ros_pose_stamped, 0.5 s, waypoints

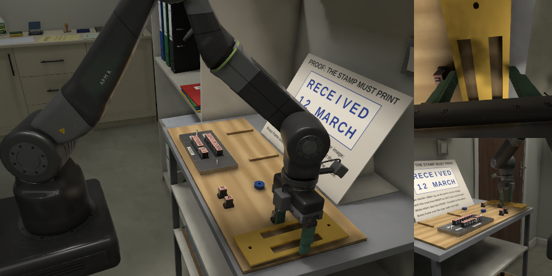R 505 -274 31, 0 -1 -100, -6 -100 1, 84. Base. Camera 108 -727 554, 36 81 -46, 91 -41 0
pose: {position: {x: 0.5051, y: -0.2740, z: 0.0306}, orientation: {x: 0.999, y: -0.032, z: 0.000, w: 0.003}}
gripper: {position: 0.0838}
base: {forward: 0.0000, left: 0.0000, turn_left: 0.000}

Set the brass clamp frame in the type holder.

pose: {position: {x: 0.5052, y: -0.2721, z: 0.0576}, orientation: {x: 0.999, y: -0.032, z: 0.000, w: 0.002}}
gripper: {position: 0.0737}
base: {forward: 0.0001, left: 0.0000, turn_left: 0.000}
